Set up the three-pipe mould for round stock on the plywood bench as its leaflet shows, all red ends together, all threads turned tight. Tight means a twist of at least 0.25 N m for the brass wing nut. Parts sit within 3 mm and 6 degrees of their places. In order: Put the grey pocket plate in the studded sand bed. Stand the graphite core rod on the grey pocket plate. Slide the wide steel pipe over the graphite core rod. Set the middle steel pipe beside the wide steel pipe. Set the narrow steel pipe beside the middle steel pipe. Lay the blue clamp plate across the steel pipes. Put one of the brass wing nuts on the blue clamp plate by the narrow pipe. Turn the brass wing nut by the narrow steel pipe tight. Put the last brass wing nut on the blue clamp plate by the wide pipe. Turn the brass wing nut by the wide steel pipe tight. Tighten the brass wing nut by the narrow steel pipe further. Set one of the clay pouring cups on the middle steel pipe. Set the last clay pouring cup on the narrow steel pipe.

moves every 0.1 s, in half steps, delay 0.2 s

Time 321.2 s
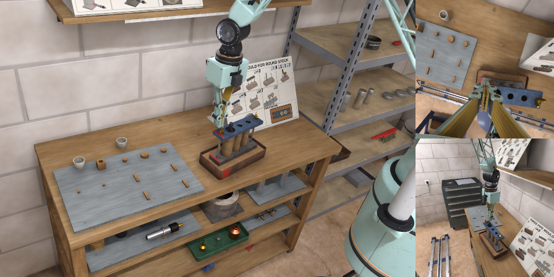C536 R534681527500600499576501565000e588495498

R534500430
R532502434
R520514459
R501526488
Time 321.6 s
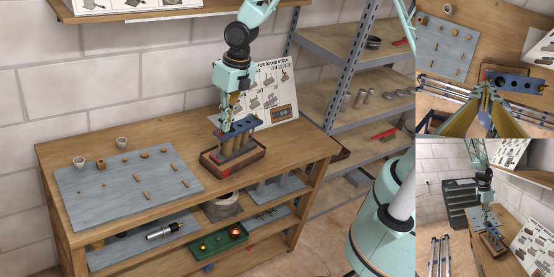C536 R541680514499600501576500565000e590491490

R478522505
R459508512
R448498533
R445500555
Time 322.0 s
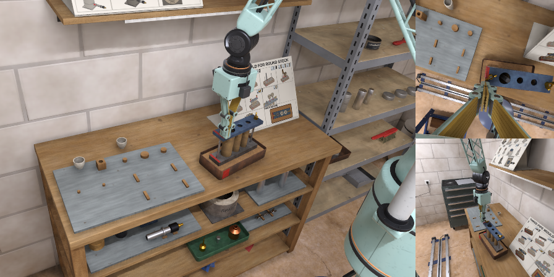C536 R537684513500600500576500565000e586494491

R465500554
R494502538
R518500531
R528498531
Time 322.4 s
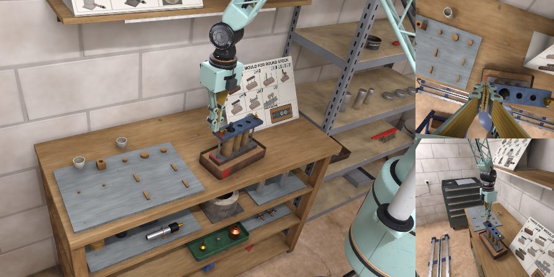C536 R530684523501600499576500565000e584498496

R523486521
R512474503
R516478471
R527492444
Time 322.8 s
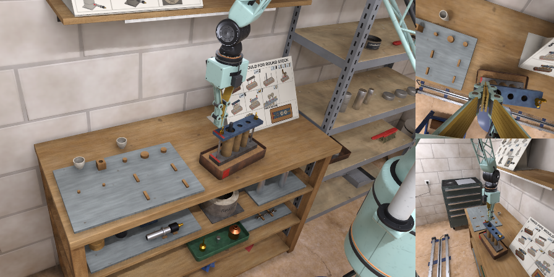C536 R534681527500600499576501565000e588495498

R534500430
R532502434
R520516459
R503526488
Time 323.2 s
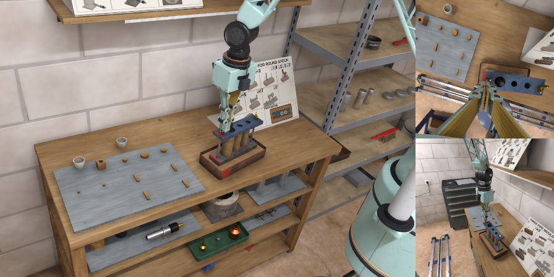C536 R540680514499600501576500565000e590491490

R480522505
R459508512
R446500533
R445500553
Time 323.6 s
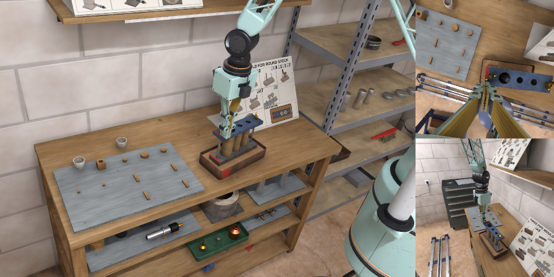C536 R537684513500600500576500565000e586494491

R465500554
R490498537
R501482518
R506468506502500502526
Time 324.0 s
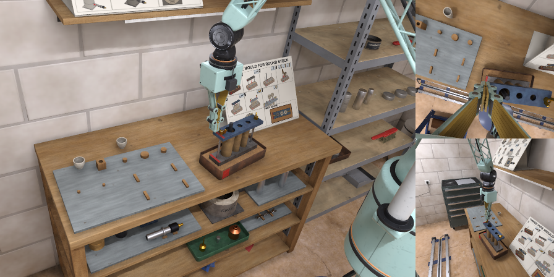C536 R530684523501600499576500565000e584498496

R532472490
R551488483502494500500
R539500486500466500500
R514500495500434500500
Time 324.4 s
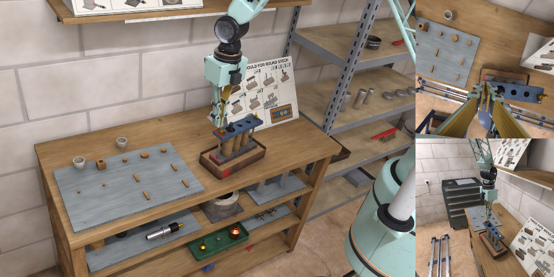C536 R536679522500600500575500567015e589493494

R502500500500418498500
R500500500500414498500
R500500500500416498500
R500502500500416500500
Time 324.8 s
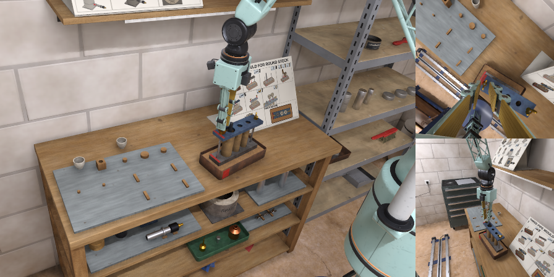C536 R538679521500600500528500596026e590492494

R500502500500416500500
R500500500500418500500
R498500500500420500500
R500500500500420500500
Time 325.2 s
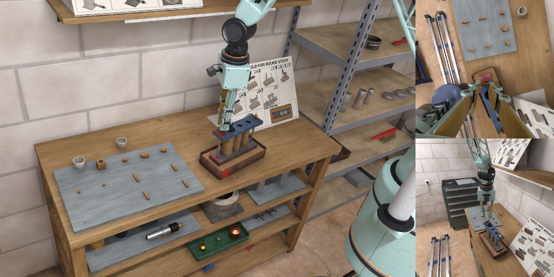C536 R537679521500600500467500594026e590492494

R500500500500420500500
R500500500500420500500
R500500500500420500500
R500500500500420500500
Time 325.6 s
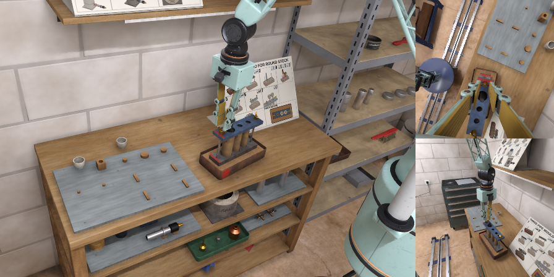C536 R537679521500600500419500559026e590492494

R500500500500420500500
R500500500500420500500
R500500500500420500500
R500500500500420500500
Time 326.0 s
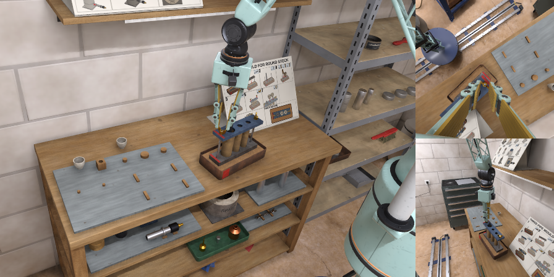C536 R537679521500600500400500503026e590492494

R500500500500428500500
R500500500500456500500
hold
hold
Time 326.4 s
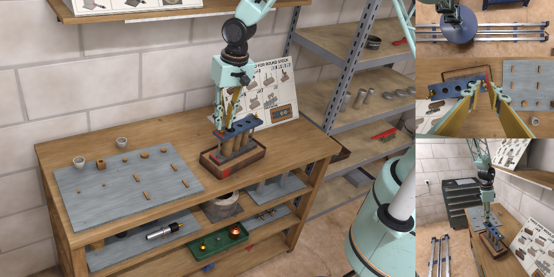C536 R537679521500600500410500456026e590492494

hold
R500510500
R500518500
R500522500
R500516500
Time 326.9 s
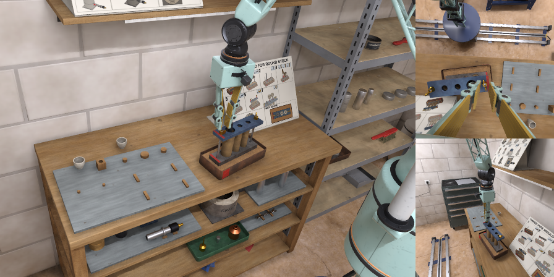C536 R537680521500600500410500455026e589494494

hold
hold
R500500500500500500474
hold
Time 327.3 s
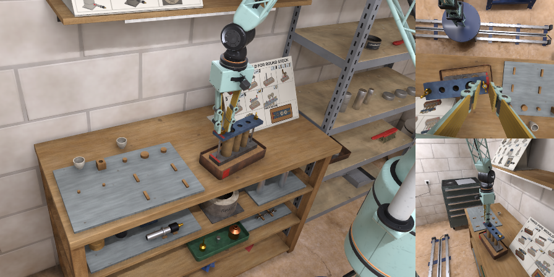C536 R537683521500600500410500456026e587495495

hold
hold
hold
hold
